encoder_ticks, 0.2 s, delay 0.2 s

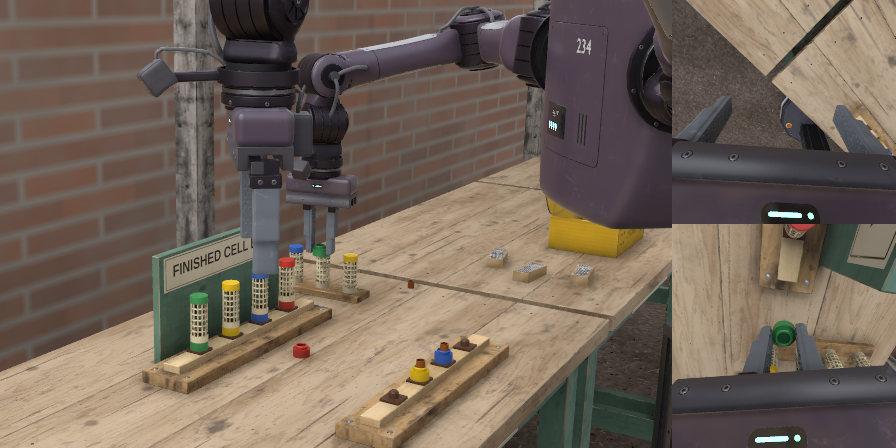R joints 96 92 -108 106 -79 -4 41, 358 -475 113, 0 -1 -100, 89 -46 0, 24. L joints 135 35 -134 86 -78 36 130, 539 279 322, 0 0 -100, 0 -100 0, 110. Torso joints 779. Base. Camera 625 1135 549, -17 -96 -24, -98 17 2
3142,3096,823,3252,1152,2005,2511,24,3581,2450,519,3022,1156,2457,3526,110,779,0,0,2048

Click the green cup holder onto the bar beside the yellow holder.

3195,3016,746,3414,1165,1979,2747,0,3580,2451,521,3022,1155,2456,3525,110,779,0,0,2048
